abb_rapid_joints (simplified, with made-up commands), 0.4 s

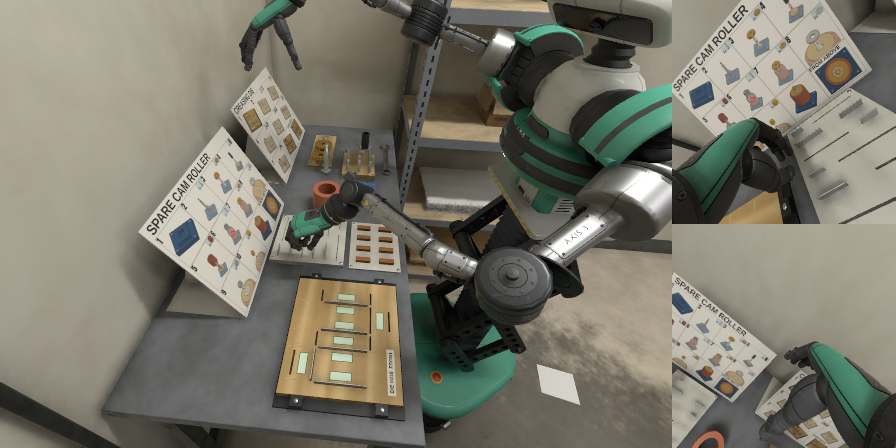R joints 106 24 -77 55 -107 82 -150, 656 -159 432, -3 1 -100, 100 0 -3, 96, tips 15 -12 123, 21 106 124, 4 106 125, -13 107 122, -28 104 102. L joints 58 32 -73 90 26 -63 59, 574 78 74, 9 1 -100, -99 9 -9, 12, tips 15 -33 124, 24 -60 125, 6 -60 125, -10 -40 66, -22 -39 60. Torso joints 363. Base. Camera 506 624 657, -1 -73 -68, -100 -1 3
T_ROB_R: MoveAbsJ [106.1,24.0,-77.4,54.8,-107.1,82.1,-150.0], v10, fine, tool0;
T_ROB_R: g_MoveTo 96.0;
T_ROB_R: Set_thumb [15.0,-12.0,123.1];
T_ROB_R: Set_index [21.1,105.6,124.2];
T_ROB_R: Set_middle [3.9,106.3,125.3];
T_ROB_R: Set_ring [-12.5,106.7,121.6];
T_ROB_R: Set_little [-28.2,104.4,102.2];
T_ROB_L: MoveAbsJ [57.7,31.7,-73.2,89.6,25.9,-62.6,58.7], v10, fine, tool0;
T_ROB_L: g_MoveTo 11.5;
T_ROB_L: Set_thumb [14.8,-33.5,124.3];
T_ROB_L: Set_index [24.3,-60.0,125.3];
T_ROB_L: Set_middle [6.2,-60.1,125.2];
T_ROB_L: Set_ring [-9.6,-40.2,66.0];
T_ROB_L: Set_little [-21.6,-38.7,59.6];
Set_torso [363.2];
Set_base [0.0,0.0,0.0];

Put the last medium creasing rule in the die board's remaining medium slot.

T_ROB_R: MoveAbsJ [106.1,24.0,-77.4,54.9,-107.1,82.1,-149.9], v10, fine, tool0;
T_ROB_L: MoveAbsJ [59.6,18.7,-73.7,71.5,25.0,-58.2,55.9], v200, fine, tool0;
T_ROB_L: g_MoveTo 11.8;
T_ROB_L: Set_thumb [14.8,-33.3,124.3];
T_ROB_L: Set_middle [6.2,-60.2,125.2];
T_ROB_L: Set_little [-21.5,-38.7,59.6];
Set_base [0.0,-0.2,0.0];
